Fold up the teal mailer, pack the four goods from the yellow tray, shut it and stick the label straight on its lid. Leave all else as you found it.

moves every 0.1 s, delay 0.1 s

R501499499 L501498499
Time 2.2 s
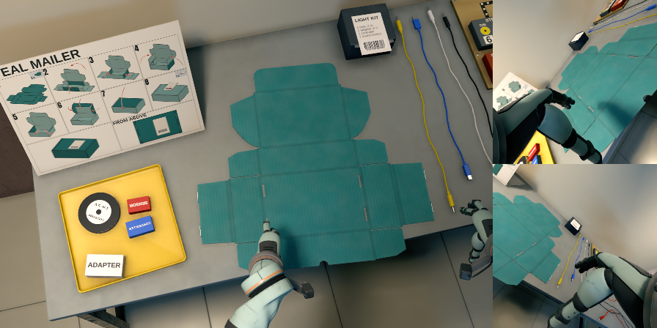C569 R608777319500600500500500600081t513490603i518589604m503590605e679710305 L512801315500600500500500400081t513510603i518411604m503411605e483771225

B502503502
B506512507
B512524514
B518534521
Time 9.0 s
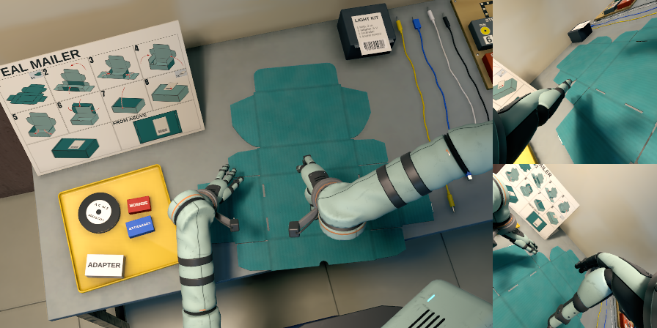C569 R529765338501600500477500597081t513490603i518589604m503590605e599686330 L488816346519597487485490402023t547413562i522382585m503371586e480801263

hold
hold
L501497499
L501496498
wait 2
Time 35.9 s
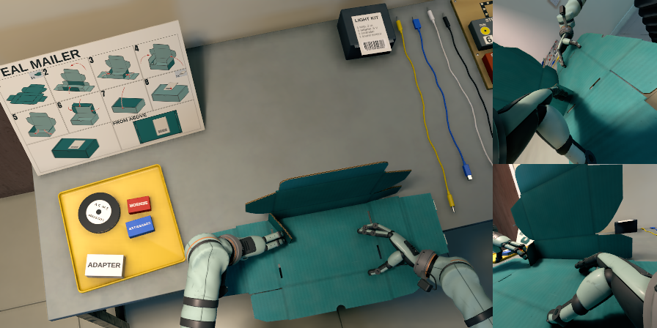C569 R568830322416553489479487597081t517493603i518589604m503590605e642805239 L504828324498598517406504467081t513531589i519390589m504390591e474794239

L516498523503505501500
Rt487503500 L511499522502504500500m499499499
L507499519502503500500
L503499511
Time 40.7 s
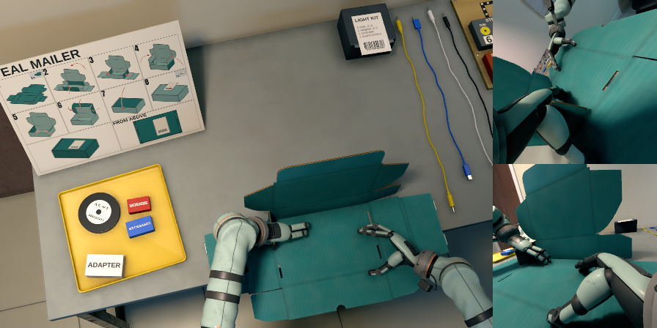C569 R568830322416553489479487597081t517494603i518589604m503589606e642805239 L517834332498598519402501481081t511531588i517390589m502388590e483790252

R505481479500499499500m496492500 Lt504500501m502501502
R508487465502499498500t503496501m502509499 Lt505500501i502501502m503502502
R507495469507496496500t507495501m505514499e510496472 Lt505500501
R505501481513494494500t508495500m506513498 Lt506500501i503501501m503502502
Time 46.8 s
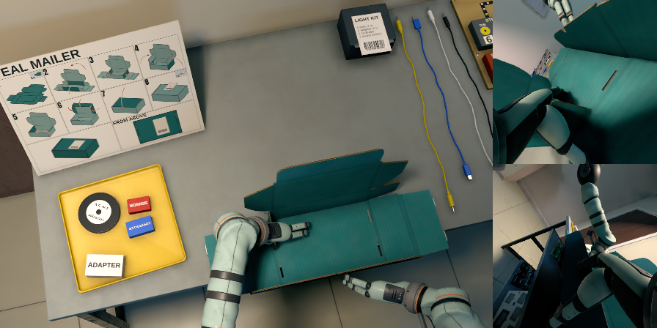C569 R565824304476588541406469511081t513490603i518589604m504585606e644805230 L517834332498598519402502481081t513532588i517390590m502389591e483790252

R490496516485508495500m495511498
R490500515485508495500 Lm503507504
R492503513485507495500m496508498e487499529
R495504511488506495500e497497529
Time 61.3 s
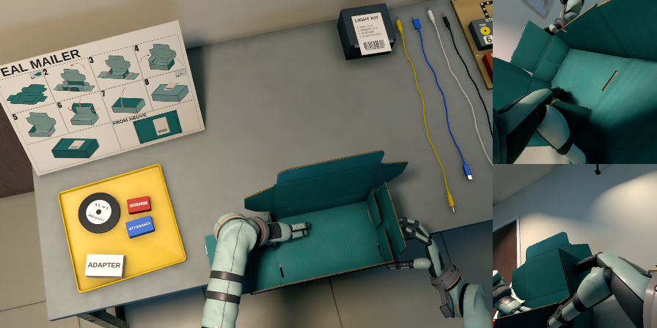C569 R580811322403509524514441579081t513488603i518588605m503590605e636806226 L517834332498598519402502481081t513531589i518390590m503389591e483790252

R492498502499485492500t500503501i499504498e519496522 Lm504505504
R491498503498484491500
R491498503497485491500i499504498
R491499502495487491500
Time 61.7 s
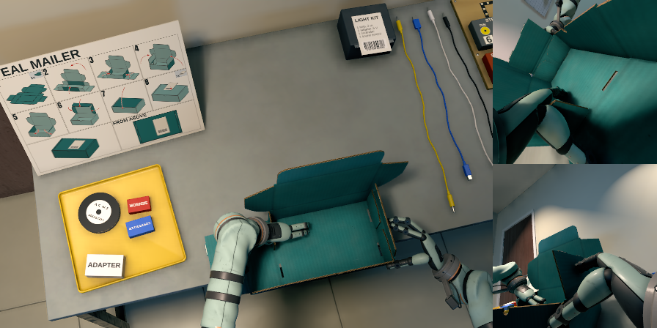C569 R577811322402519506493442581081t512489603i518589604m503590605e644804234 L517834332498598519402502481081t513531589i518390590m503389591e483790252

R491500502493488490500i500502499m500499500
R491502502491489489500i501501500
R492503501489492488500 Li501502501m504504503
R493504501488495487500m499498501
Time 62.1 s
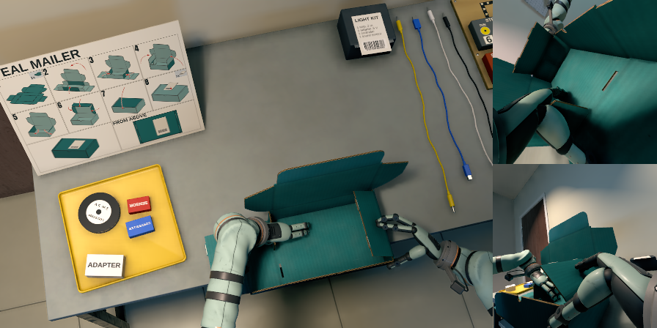C569 R575812322407533486470452583081t512489603i517588605m504591605e654799246 L517834332498598519402502481081t513531589i518390590m503389591e483790251

R494505501488497487500t501503501
R495505501488498486500m498498501
R497504501491499489500
hold
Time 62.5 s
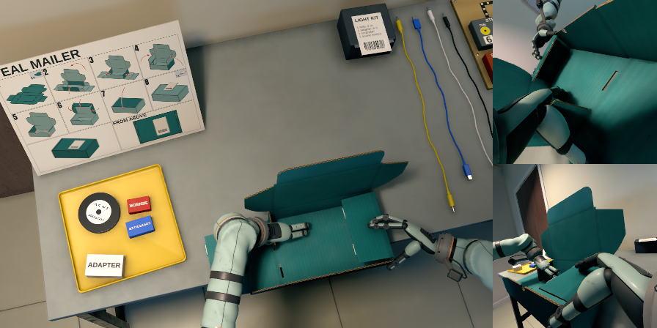C569 R573814322416547474459475587081t512490603i518590604m505590605e665788259 L517834332498598519402502481081t513531589i518390590m503389591e483790251

Rm497498501
R498500500499500499500 Lt506492506
Lm504504502
hold
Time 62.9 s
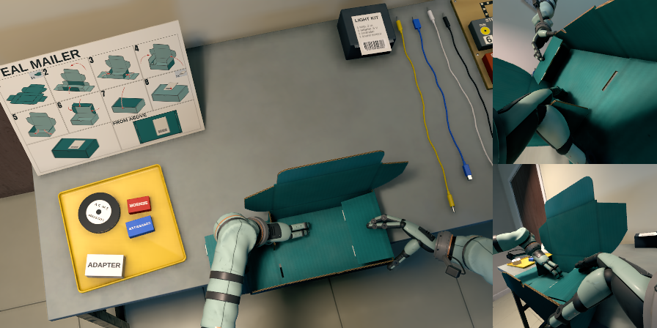C569 R573815322418550472458479588081t513490603i518590604m504590605e667785262 L517834332498598519402502481081t513531589i518390590m503389591e483790251

Rt500502500m497499500
R499500499500498500500
R501501499500492498500t500501500
R504501498500487496500
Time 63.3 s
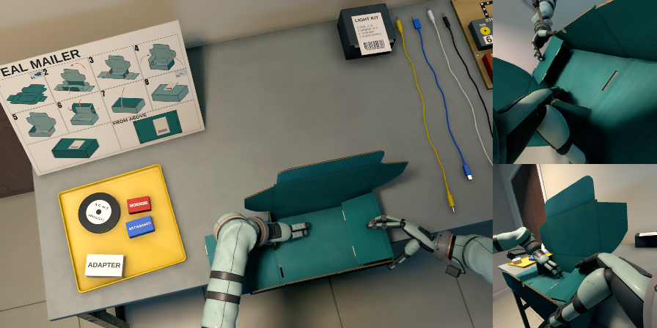C569 R573815322418550471456479588081t513491604i518590604m503590605e667785262 L517834332498598519402502481081t513531589i518390590m504389591e483790251

R505501498501485496500t500498500
R504500499501484496500
R504500500501483496500m499494501
R503500501503484495500t500508501i500496501m500491501 Li500502501
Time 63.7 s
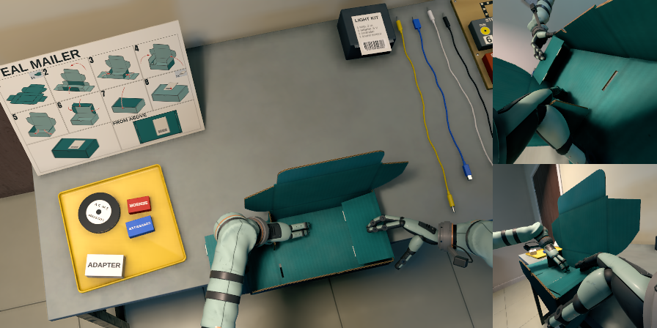C569 R576816321429555456438481576081t513490603i518590604m503594604e665783268 L517834332498598519402502481081t513531589i518390590m504389590e483790251

R500500504508488494500t500504501i500495501m501491501 Lm503504503
R497499507512491494500t500505501i500495501e495492515
R496499509514492495500t500505500i500494500m500493501
R497500509515492495500i500494500m499494500 Li500502502
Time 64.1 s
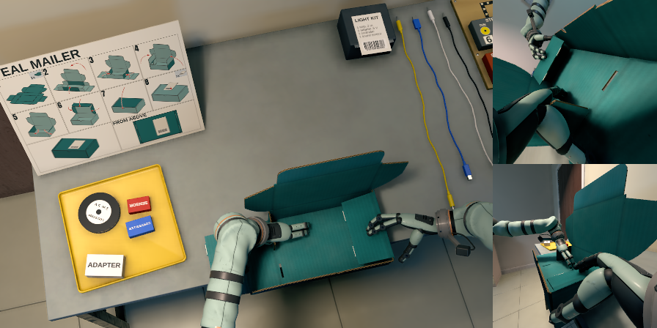C569 R577816323443565451423478560079t513495604i518585605m504589605e662780275 L517834332498598519402502481081t513531589i518390589m503389590e483790251

R497500509515492494500t499505500i500495500m499495500
R496500509515492494500t499504500i500495500m498495500
R496501509515492495500t500505500i500495500m498494500
R496501509515492495500t500505500i500495500m498499500 Lt506492507m504505504
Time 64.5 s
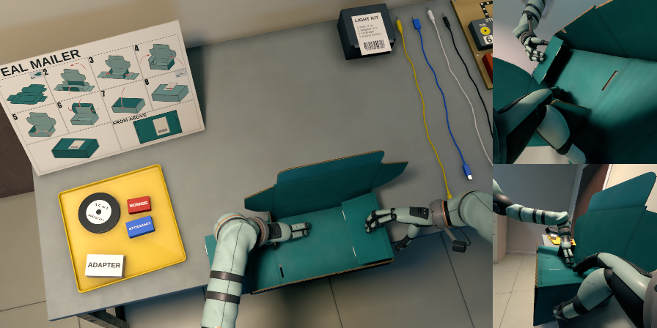C569 R576817328454580461415472544067t513500605i518578605m505583605e660778279 L517834332498598519402501481081t513531589i518390589m503389590e483790251

R497502508515493495500t500505500i500495500
R497502508515493495500t500504500i500495500 Li501502502
R497503509515492494500t500504500i500495500
R497503509515492494500t500504500i499500500m499499501
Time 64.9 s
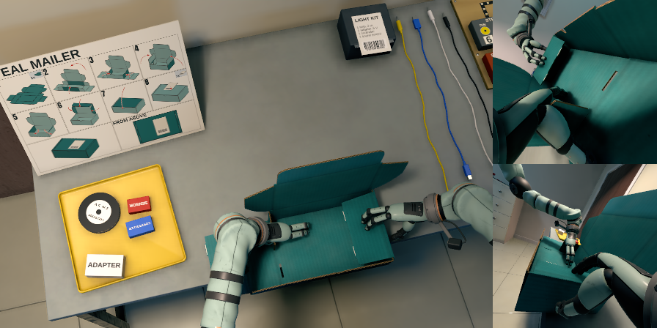C569 R575818332463590476408470527059t513506605i518572605m504583605e657777282 L517834332498598519402502481081t513531589i518390590m503389591e483790251

R497504508515493495500t500504500
R497505507515493495500t500504500 Lm504505503
R498506507515492494500t500504500i499499500 Lt507493506
R499506508515492494500t500504500i499499500
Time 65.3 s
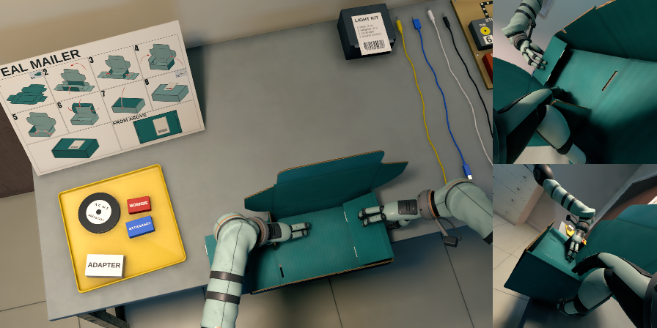C569 R574820336472596494404473508055t513510605i518574605m503582605e655777284 L517834332498598519402501481081t512531589i518390590m503389591e483790251

R499506507515493495500
R499507506515493495500t500503500 Li501503501
R499508506515492494500t500503500
R499508507515492494500t500503500 Lt507493505
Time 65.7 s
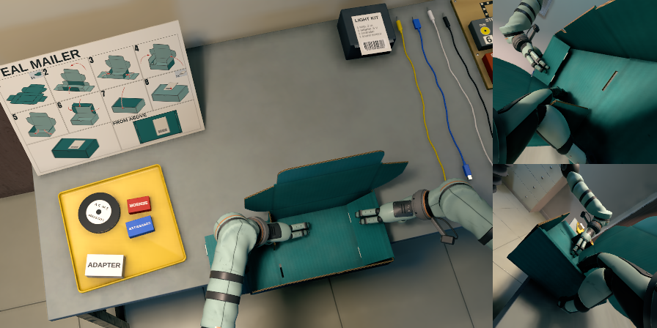C569 R574822339479597514402480491053t513514605i518576605m503582605e653778284 L517834332498598519402501481081t513531589i518390590m503389591e483790251

R499508506515493495500 Li500502501
R500507505513494496500t500502500
R500503503507496497500t500502500
R501500501t500502500 Lm503505503
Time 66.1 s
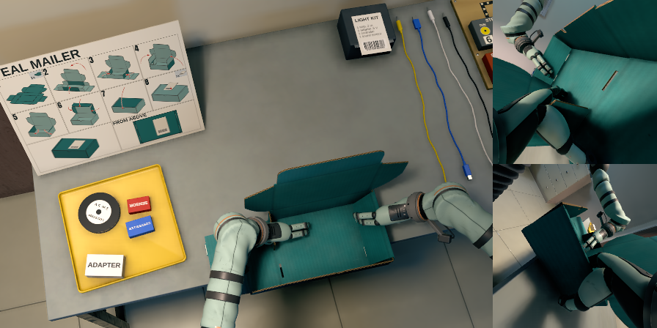C569 R574826343483593533403491477050t513516605i518576605m503582605e652779284 L517834332498598519402502481081t513531589i518391589m504389591e483790251

R501499500t500502500
Rt500502500 Li500501502
R501499500t500503500
Ri500498501 Lt506493506
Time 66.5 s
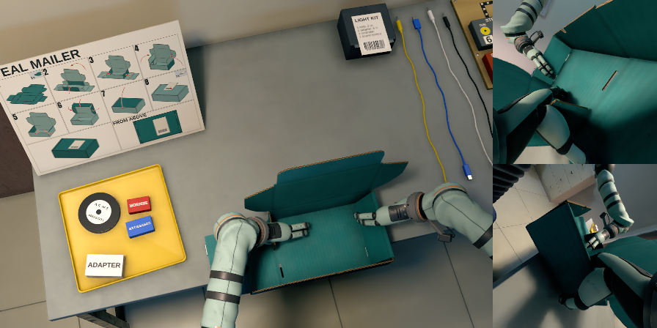C569 R574826343484593534403492475048t513519605i518576605m503582605e652779284 L517834332498598519402502481081t513531589i518390590m503389591e483790251

R501498500t500503500
hold
Rt499503500i500499500
R501499501t499503500i501500500
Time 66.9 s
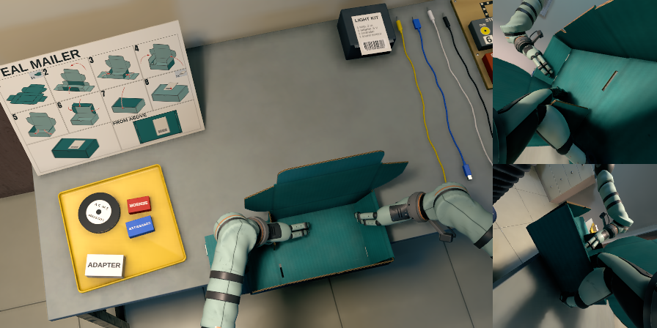C569 R575825343484593534403492475046t513522605i518578605m503582605e653779284 L517834332498598519402502481081t513531589i518390590m503389591e483790251

R501498501i500499500
R501498500501500500500t500503500i500499500
Li501502501
R501498500t500502500
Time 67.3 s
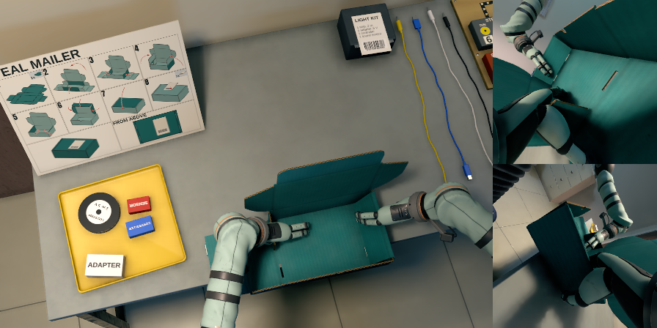C569 R575825343484592535403492475044t513525605i518580605m503582605e653779284 L517834332498598519402502481081t513531589i518390590m503389591e483790251

Rt500502500
hold
R501498500t500503500
hold
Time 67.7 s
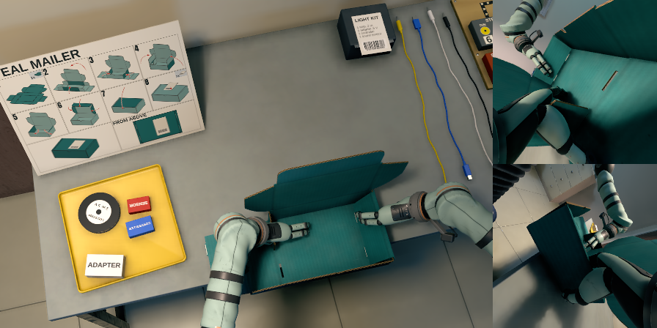C569 R575825343484592535403492475042t513527605i518581605m503582605e653779284 L517834332498598519402502481081t513531589i518390590m503389591e483790251

Rt500503500 Lt506492505
Rt500503500
Rt500503500
Rt500503500
Rt500504500 Li500502501m503506503
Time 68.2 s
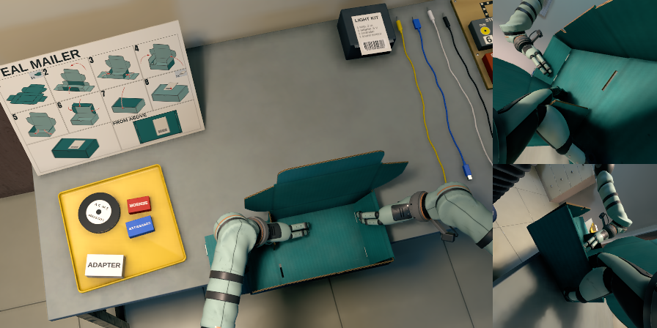C569 R576824343484592535403492475038t513531605i518581605m503582605e653779284 L517834332498598519402502481081t513531589i518390590m503389591e483790251

hold
Rt500504500 Lt506493506
Rt500502499i500495501m500499500
Rt501513494i499486501m500495500
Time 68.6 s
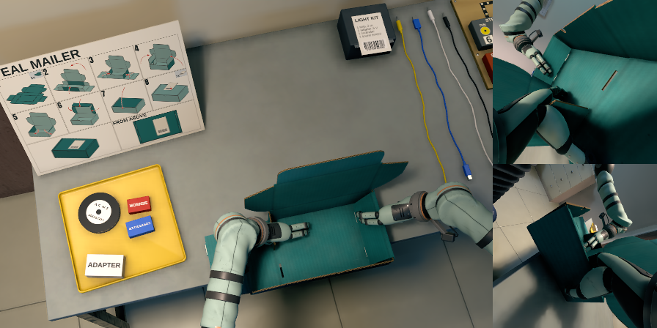C569 R576824343484592535403492475035t513534605i518581605m503582605e653779284 L517834332498598519402501481081t513531589i518390589m503389590e483790251

Rt503525485i499476500m500489499 Lt506493506
Rt506533476i499467497m500484499
Rt505527481i499475497m500489499
Rt504525484
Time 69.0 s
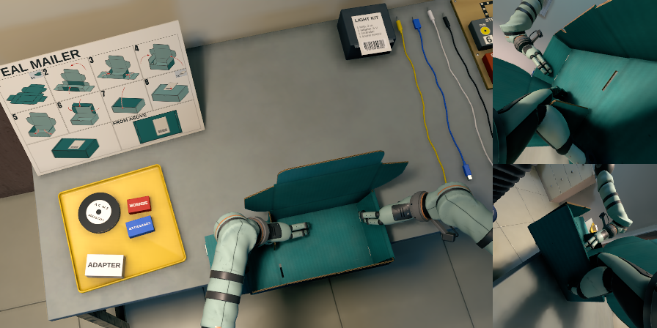C569 R576825343484592535403492475018t514543601i518574606m503573605e653779284 L517834332498598519402502481081t513531589i518390589m503389590e483790251

Rt504526483i499475496m500494499
Rt504528481i500474495m500493499 Li501501502
R499498500t505530479i500472495m500492499
R499497500t505531478i500471494m501491499
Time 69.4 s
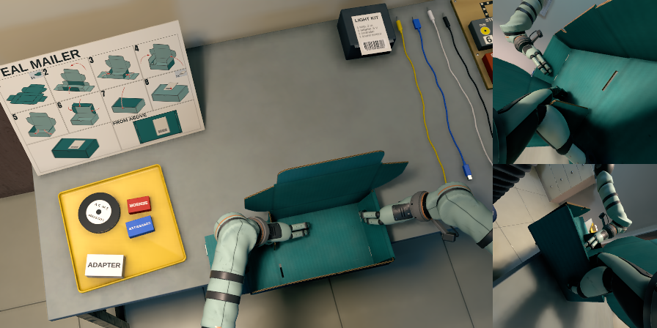C569 R576825343483592534403492475017t514543602i517573606m503572605e654779283 L517834332498598519402502481081t513531589i518390589m503390590e483790251

hold
R498496499 Lm503505504
hold
Lt505492506
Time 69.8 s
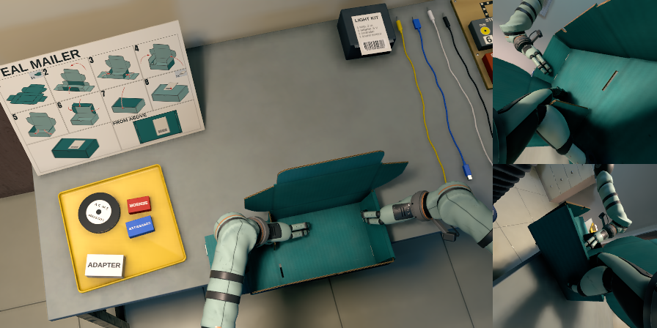C569 R576824343484592534403492475013t514544602i518570606m504570605e654778284 L517834332498598519402502481081t513531589i518390590m504389590e483790251

Ri499478495
Rt505534477i499477493m500493498 Li500502501
Rm500493498
R496499499
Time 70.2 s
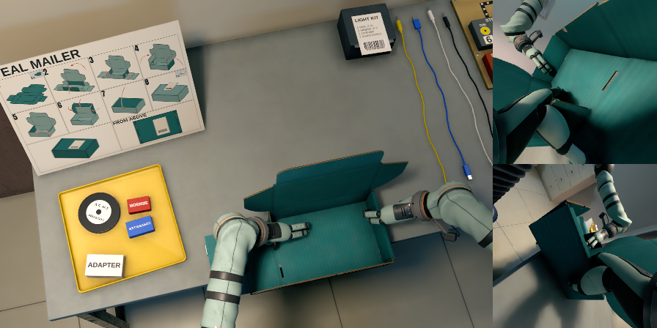C569 R577824344484592535403493475004t514546601i519562605m504564604e654778284 L517834332498598519402502481081t513531589i518390590m504389591e483790251

R496503499t505534475m500495499 Lt505492507
R496507499
R496511499t505533476
R496515499t506534474i498478493m500494498
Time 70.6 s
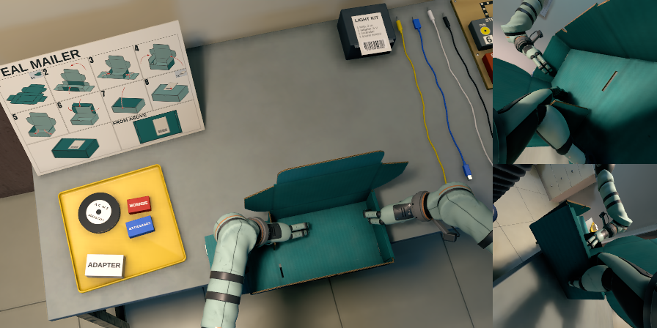C569 R577825343484592535403492476003t514547602i519562605m504563604e654779283 L517834332498598519402502481081t512531589i517390590m503390591e483790251

R496518499 Li501501500
R496519500t504521488i500488497m500497499 Lt507493506m505505503
R496519500t502502499i501499500m500500501
Rt502500500i502502501m500502501 Lt508493506i502501501
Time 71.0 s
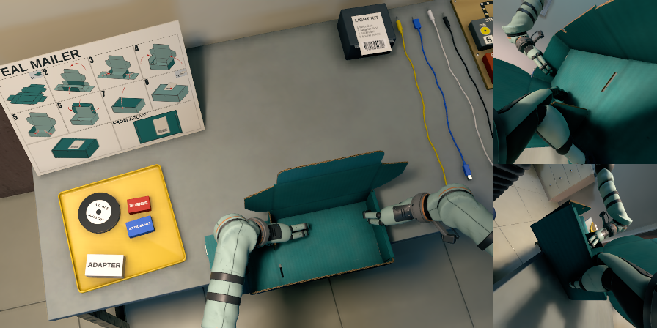C569 R577826343483592535403491476003t511546602i516561604m504562603e653779283 L517834332498598519402502481081t511531589i517390589m502389591e483790252

Rt503501500i501503501m500503501 Lm505505503
Rt503502498i501504500m500504500 Lm505505503
Rt502502498i501503500 Lt508493505
Rt503502497i501503500m500501500 Li501501501
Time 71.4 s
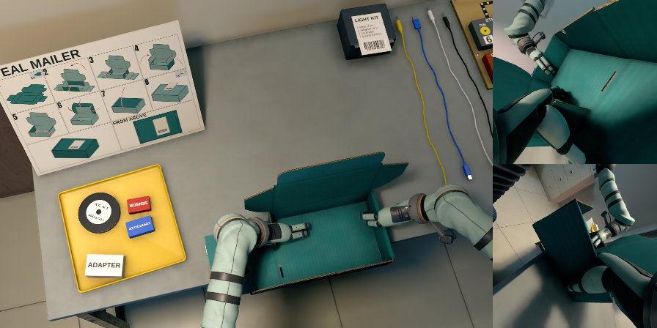C569 R576828343483593534403491476011t511540604i518563605m504565604e652780283 L517834332498598519402501481081t512531589i518390589m503389591e483790251

Rt503503497m500498500
R500511501t503504497i500502500m500497500 Lt508493505
R500512501t503505498m500496500
R500513501t503505498m500496500
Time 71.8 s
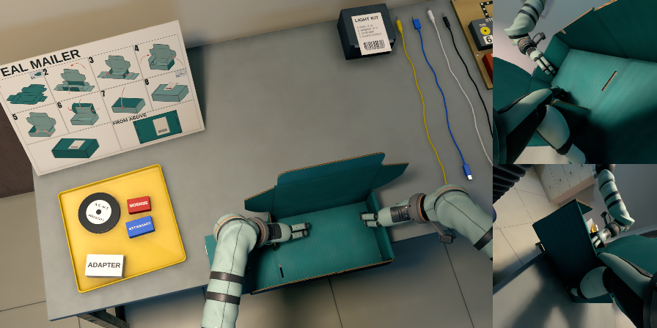C569 R576828343483593533404491475013t512539602i519566605m504564604e652780283 L517834332498598519402502481081t512531589i518390589m503389591e483790252

Rt502497500i499501500m500501501
Rt500493502m500497501 Lm505505503
Rt500493502m500497501
R501513502t499493502 Lt509493506i501501502
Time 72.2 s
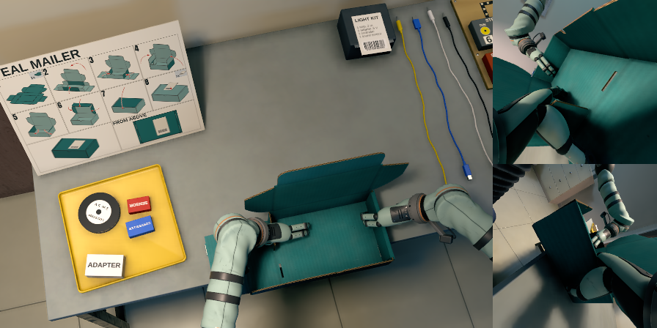C569 R575828343482593533404490475015t514537603i518567605m504563605e652780283 L517834332498598519402502481081t512531589i518390589m503389591e483790252

R500509502t500482501i500493501m500501500
R499501501t500478500i500498501m500508500
R499492501t500476500i500505501m500514500 Li500502501
R498483500t500478500i500516500m500517500 Lt508493505
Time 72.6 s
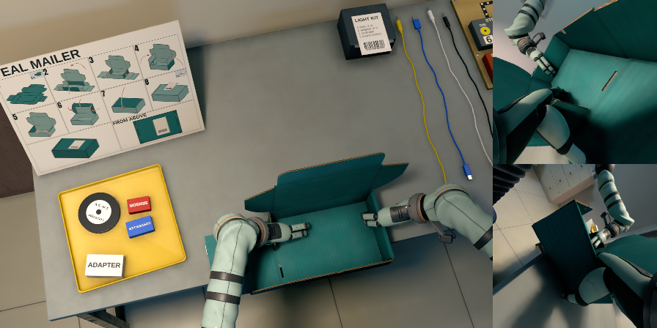C569 R575828343483593533404491475029t513521605i518564606m504562605e652780283 L517834332498598519402502481081t513531589i518389590m504389591e483790252

R498476497501501499500t500480500i500520499m500518500
R500474495500501499500t500481498i500515499m500518500
R500472494498503498500i500511498
R500468492496507495500 Lt506493506m503505503
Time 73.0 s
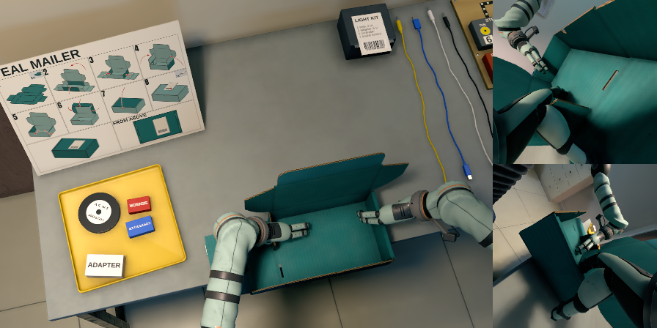C569 R575819342485593534403493476075t513496605i518583605m504583606e655776285 L517834333498598519402502481081t514531589i519390590m505389591e483790251

R499472491495510494500
R496481490495513498500t500499500
R493490489495515501500 Li499501501
R490494488495516502500 Lm503505503
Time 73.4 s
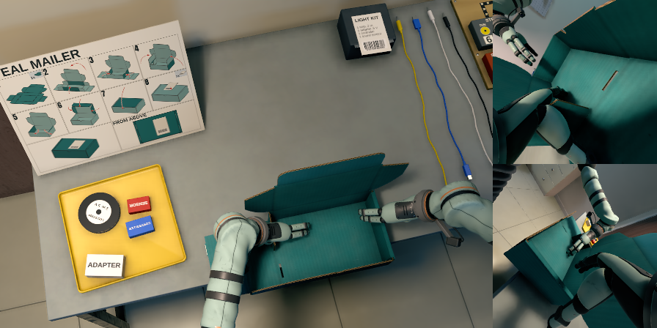C569 R575808338495595530400497491081t513489603i518589604m504589605e659769288 L517834332498598519402502481081t513531589i518390590m504389591e483790251

R487496488495516502500 Lt506492506
R486498489496516502500 Li499502501m502505503
R487498489496517502500
R487498488496517502500
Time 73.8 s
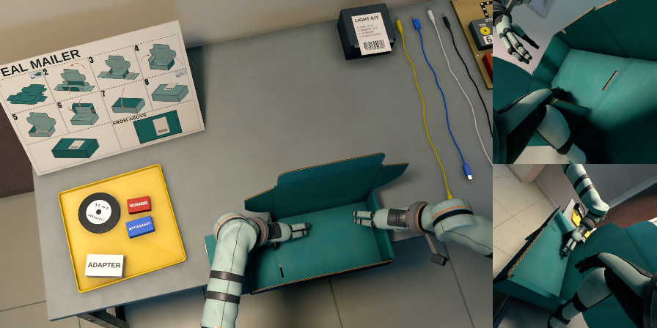C569 R570806333499597524401495516081t513489603i518589604m504589605e658771287 L517834332498598519402502481081t513531589i518390590m504389591e483790251

R489499491496513502500
R494500496498507501500
hold
Lt506492506
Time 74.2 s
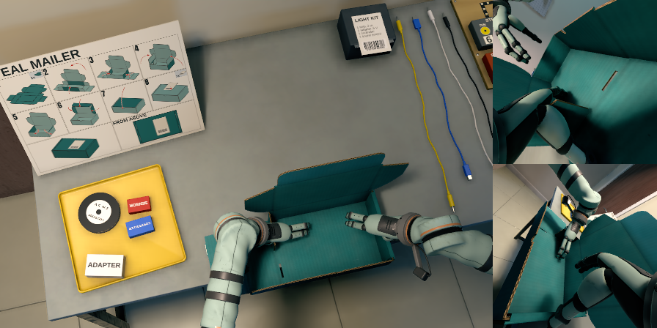C569 R566806329501598519407494535081t513489603i518589604m504589605e655774286 L517834332498598519402502481081t513531589i518390590m504389591e483790251

hold
R497500500499503500500 L499503497
R493503499496510501500 L500490494499499500500
R490506498494515502500 L502480484500497499500e495508485
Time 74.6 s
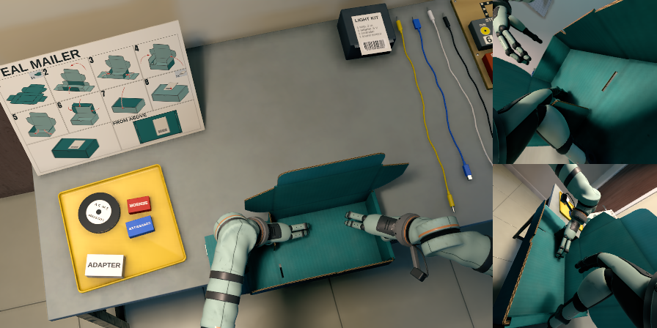C569 R566807329501598518408494539081t513489603i518589604m504589605e654775286 L517833332497598518402501481081t514529590i517391590m505391592e483790251

R489507497494516502500 L507478468501494498500t501499501i500499499m499499499
R490507496494516502500 L507482459500492498500t496500501i501504504m498503504
R491508496494516502500 L503487461500493498500t495496503i501510507m498509507
R493510498494516502500 L492492468500493498500t496492506i500511509m499511509
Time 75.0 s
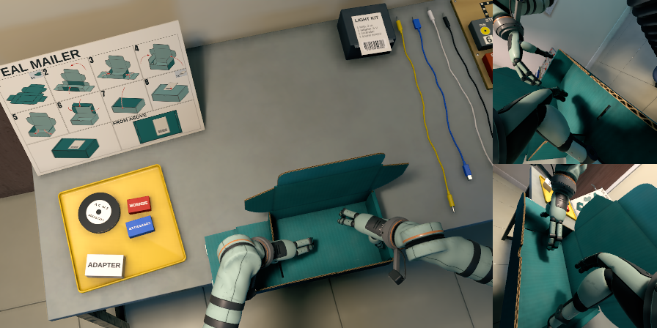C569 R561810328501600508421496561081t513489603i518589604m504589605e648780286 L519825319498598519404503472081t516525594i518392592m504394595e479796240

R495511500494516501500 L474495472499492498500t498492505i500512508m499512508e485506468
R496519500496513501500 L460497474499492497500t499494504i500511507m500510506e481503466
R498535499498507501500 L454498476500491498500t499496502i500506504m500506503e480500467
R500539499 L453498478500491498500t500496502i500505503m500504502e481497468
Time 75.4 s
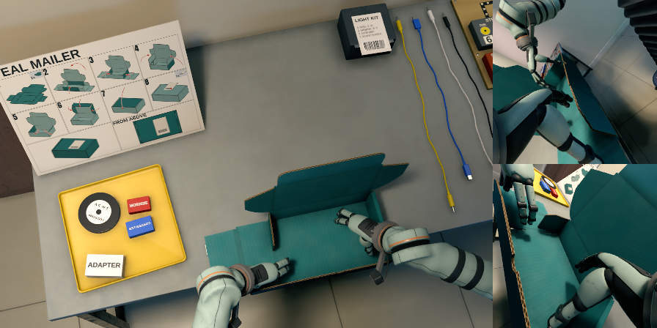C569 R559818328499600500435500576081t513489603i518589604m504589605e642785283 L506823307499598519408506461081t513516600i518406602m504408604e473799224

R501527499 L453498479500491498500t500495503i500504502e482495470
R501516499 L460499479500491498500t500498500i500508503m500504501e487496471
R501513499 L473499477500493499500t500501500i500502501m500501500e493498472
R501510499 L488499473500494500500t500498501e499500470
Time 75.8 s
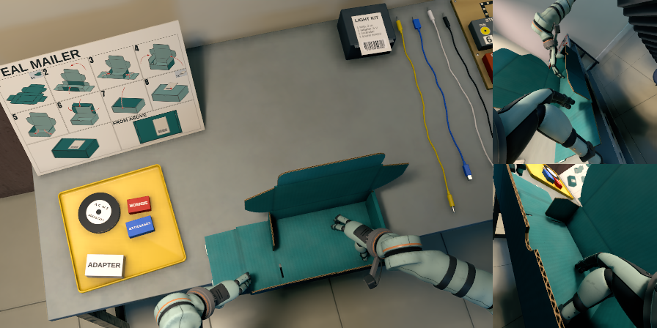C569 R559829328499600500436499577081t513489603i518589604m504589605e641789279 L488823297499598519415510449081t513513602i518412605m504411606e465797210

L501500469500494499500e506502466
L511502471499494499500m500499500e511504467
R501508500 L518502480499495499500e515505476
L522502493
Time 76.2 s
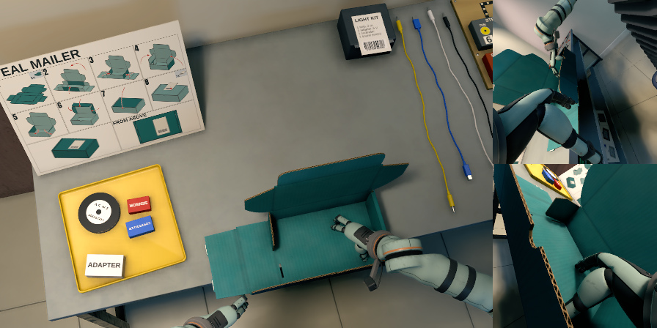C569 R559830328498600502436497577081t512489603i518589604m503590604e641789278 L489823284499598519420510441081t513511603i518411604m504411605e468798196

Rm501500502 L522503508
L515502522498502500500
L504501535496505500500
L500501542495508500500e490496553
